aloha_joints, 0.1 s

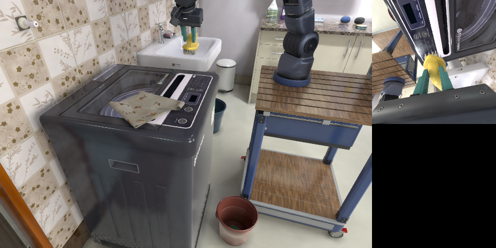R joints -38 22 14 97 -22 82 -32, 611 350 1144, 4 -42 -91, 100 2 4, 25. Camera 322 1285 1391, 26 -78 -56, -95 -31 -1
[-0.660, 0.376, 0.242, 1.687, -0.392, 1.430, -0.557, 0.23]

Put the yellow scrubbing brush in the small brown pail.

[-0.712, 0.290, 0.286, 1.805, -0.326, 1.374, -0.445, 0.00]
